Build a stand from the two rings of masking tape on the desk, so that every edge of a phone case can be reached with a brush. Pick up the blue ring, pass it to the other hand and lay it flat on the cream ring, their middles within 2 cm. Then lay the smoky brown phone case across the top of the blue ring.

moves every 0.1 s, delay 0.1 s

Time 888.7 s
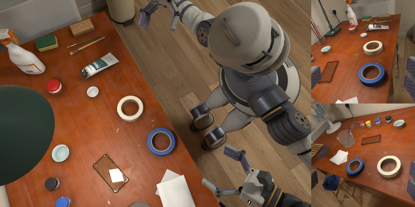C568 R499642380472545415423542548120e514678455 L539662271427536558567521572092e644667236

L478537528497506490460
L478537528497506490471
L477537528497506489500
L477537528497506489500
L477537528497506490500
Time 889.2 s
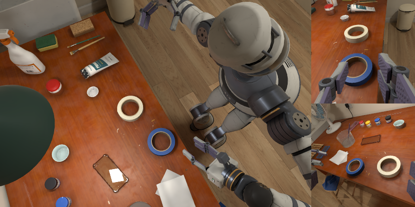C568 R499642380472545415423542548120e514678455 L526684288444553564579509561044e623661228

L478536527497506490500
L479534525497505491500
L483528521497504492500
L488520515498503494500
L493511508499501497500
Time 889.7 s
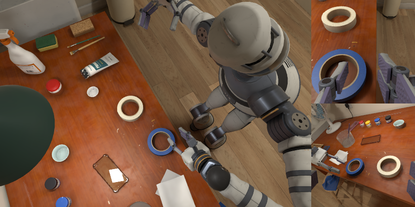C568 R499642380472545415423542548120e514678455 L517698298458563566584500554044e599658226

L497504503
hold
hold
L499501500
L497507501499500500500e496504501
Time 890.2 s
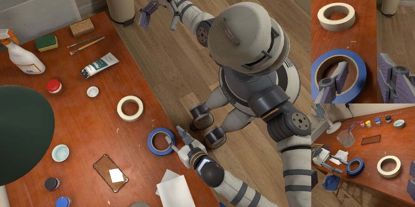C568 R499642380472545415423542548120e514678455 L516699299458563565584500554044e598658226

L496515503e493507500
L495520505
L495521506
L496518505
L498514504
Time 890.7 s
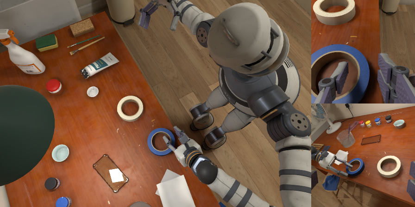C568 R499642380472545415423542548120e514678456 L514709302459564565584500554044e593661227

L499507501
hold
L500500500
L500500500500500500460
L500500500500500500460
L500500500500500500460
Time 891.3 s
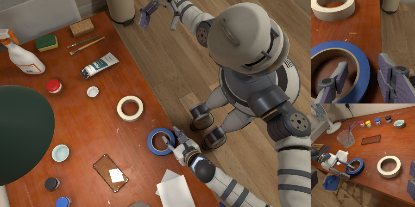C568 R499642380472545415423542548120e514678456 L513710302458564565584500554044e592661227

hold
L500500500500500500469
L500500500
hold
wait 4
R495501492502499501460 L499489500
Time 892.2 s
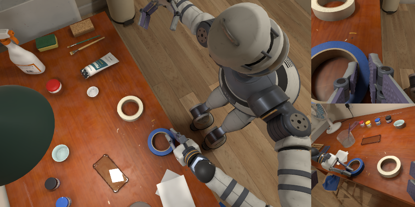C568 R499642380472545415423542548120e514678455 L513710302458564565584500554015e592661227

R489502484504498503460 L498476501
R483502475506497505460 L494464505500499500500e496485502
R478503469507496506500 L489458511e488481506
R474504465508496507460 L482457518500498500500e479476509
R474504464508496507463e500452496 L477460523500497501500e472476513
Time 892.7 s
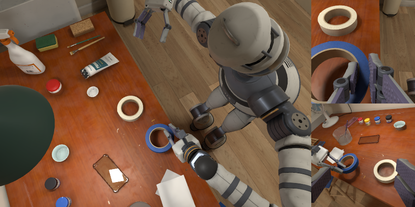C568 R490644366474553420417530547080e515662458 L509692306458564564583500555015e587652229

R474504463508495508500 L474462526500497501500e470471518
R474504461508495508500 L473463526501497501500e475460523
R474503462508495508500 L472463525501497501500e477461526
R475503464508495508500 L473463524500496501500
R475504465508496507500 L473464524500496501500
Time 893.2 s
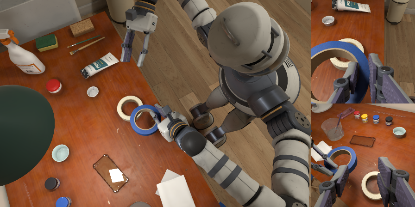C568 R477646347474563426410513542043e511635446 L496674319455564562581499559015e572634241

R478503469506497506500 L476468523
R483502476505497505500 L481475518500498502500
R488501484503498504500 L487482512
R494500492501499503500 L493490505501498501500
R498499497 L497496501501499501500
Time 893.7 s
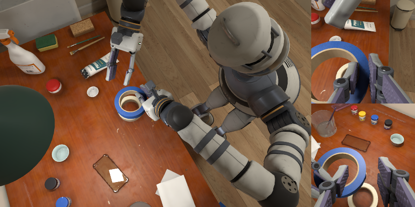C568 R468647334473568432407501537043e506626434 L486661328452564560578500562015e566627251

hold
hold
R499508496
R497517491
R495524488501501500500e491505493
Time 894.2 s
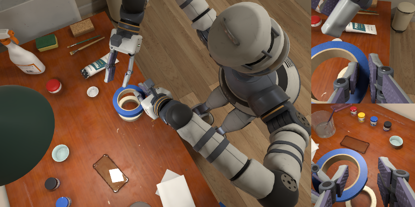C568 R468649333472568432407500537043e505626434 L486661328452564560578500563015e566627251

R495526488e489507493
R497523490e492505495
R498516494
R499509497
hold
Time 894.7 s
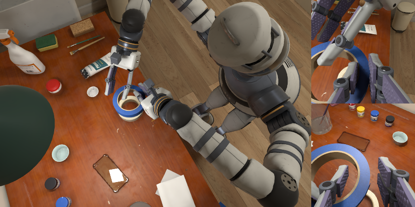C568 R466660328472568432408500538043e502628431 L486661328452564560578500562015e566627251

hold
R500500501500500500460
R500500500500500500460
R500500500500500500460
R500500500500500500460
hold
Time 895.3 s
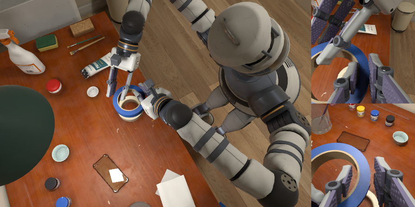C568 R466661328472568432408500538016e502628431 L486661328452564560578500562015e566627251

hold
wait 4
L501501500500500500528
hold
L500500500
L500500500
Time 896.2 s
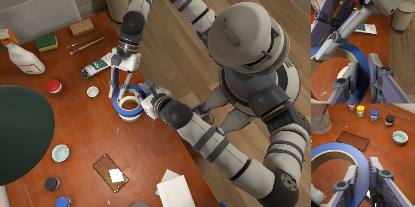C568 R466661328472568432408499538016e502628431 L486661328452564560578500563021e566627251

hold
hold
hold
hold
L505492494
R500501500500499500500 L510484486e512501490
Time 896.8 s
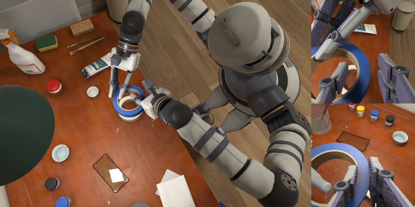C568 R466661328472568432408500538016e502629431 L486660328452564560578500563044e567627250

R499509502500498500500 L512479475500498500500e519501485
R496520505500496500500 L508484466501495499540e522501484
R493532508500493500500 L495501463501490499540e517504486
R492541510500491500500 L482522464502487498540e507507491
R490546512500490500500e491535511 L475533465502485498540e504501497
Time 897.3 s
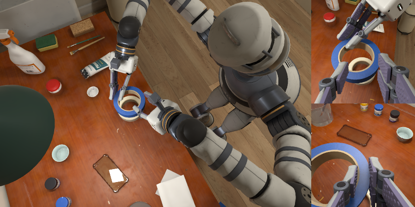C568 R463673331478568430404499529016e499637434 L486658311445563555569498572044e575629244

R490546512500490499500 L475534466502484498540e503493503
R491545512500491499500 L476534467501484499540e500489507
R493543511500492500500 L476535467501484499540e496489510
R495538508500495500500 L475535466502484499536e491492512
R497530504500497500500 L475534465502484499500e487494513
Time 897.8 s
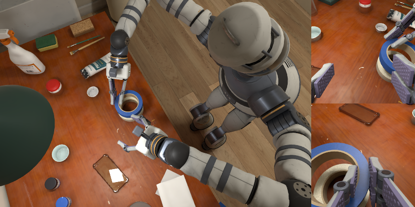C568 R459697336490568428401500513016e496651437 L473676294434563541547493588087e573626246

R498522502 L475534465501484499500e483497514
R499517501 L475535466501484498500e480500515
R500509501 L475534466501484499500e478503516
L475534466501484499500e476507516
R501500500 L477533467501485499500e475511515
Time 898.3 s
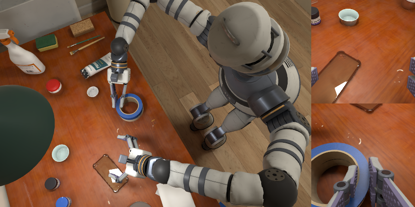C568 R458704337491568428401500513015e495653437 L460694276427564524521488597119e563629253

L478530470501486499500e477512515
L483524477500489500500e482511512
L489516485500492500500e487508509
L494508492
L498503497
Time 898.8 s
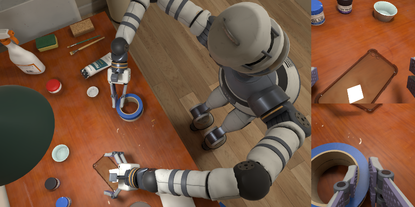C568 R458704336491568428401500513015e495653437 L452705265424564512504486599119e554634257

hold
L500500500500499500500
L500500500
hold
R500500500500500500528
hold
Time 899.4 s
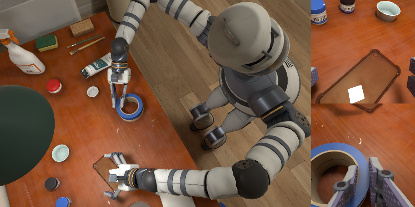C568 R458704336490568428401500513015e495653437 L452705265424564512504486599119e554634257

hold
hold
hold
hold
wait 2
R501491506 L497508501500501500500
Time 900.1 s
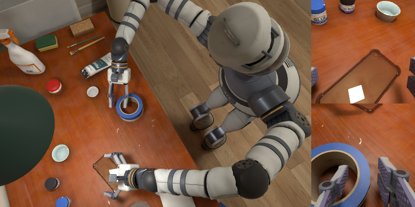C568 R458704336491568428401500513044e495653437 L452705265424564512504486599119e554634257

R501482513 L494517501
R499473521 L494520501
R496468527 L498517502500501500500
R491466531 L506509508500504500500
R486467533 L513503514500506501500
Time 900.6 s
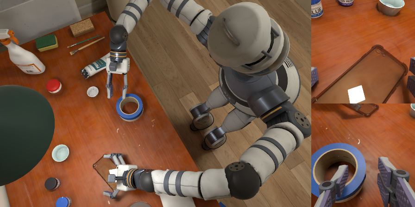C568 R457692347490568427401499513044e501654445 L451713266425565514506486599119e552640256

R485470531499499499500 L517500518500507501500
R485472529 L518500520500508500500
R488479522 L518501521500509499500
R491486515 L517500520500509499500
R495492507 L515500518501508500500
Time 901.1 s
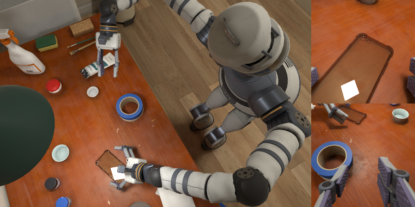C568 R450678361491567426401500512044e504654448 L460713276427564523519487597119e557638252

L514500515501507500500
L509501509
hold
hold
L499500500
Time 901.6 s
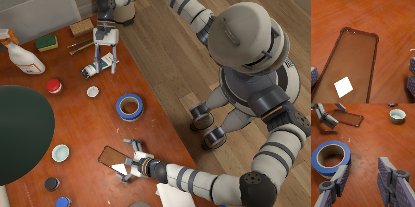C568 R449677362491567427401500512044e504654448 L464713281429564529527486595119e559637250

L499499500500501500500
L496498497500504499500
L492496493500506499476
R500500500 L490496492499507499500e498513495
L491497494499508499500e496512498
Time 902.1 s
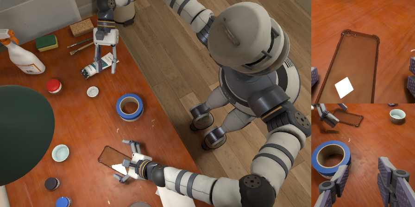C568 R449677362491567427401500512044e504654448 L462712279432565533533486594119e558642248

L492498496500508500500
L493500497500507500500
L494501498500506500500
L495501500500505500500
hold
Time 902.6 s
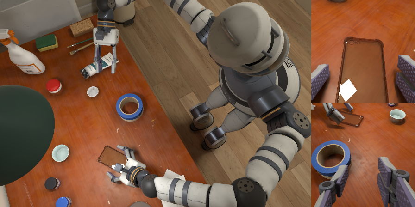C568 R449677362491567427401500512044e504654448 L458712277438566542545486588095e556648248

hold
L500500501500500500500
L500500500500500500460
L500500500500500500460
L500500500500500500460
hold
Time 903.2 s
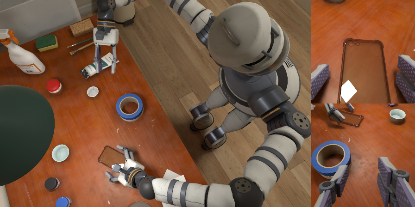C568 R449677362491567427401500512044e504654448 L458712278438566543546486588095e556649248

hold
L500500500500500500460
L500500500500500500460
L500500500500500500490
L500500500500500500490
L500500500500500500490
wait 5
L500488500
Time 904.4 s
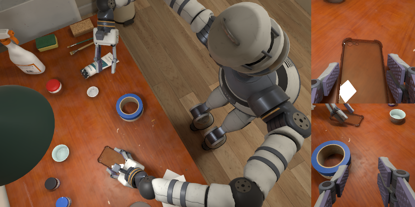C568 R449677362491567427401500512044e504654448 L458712278438566543546486588069e556649248

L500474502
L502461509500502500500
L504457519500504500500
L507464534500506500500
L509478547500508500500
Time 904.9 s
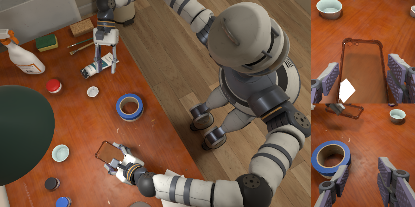C568 R449677362491567427401500512044e504654448 L459694286440566545550487585071e558636252

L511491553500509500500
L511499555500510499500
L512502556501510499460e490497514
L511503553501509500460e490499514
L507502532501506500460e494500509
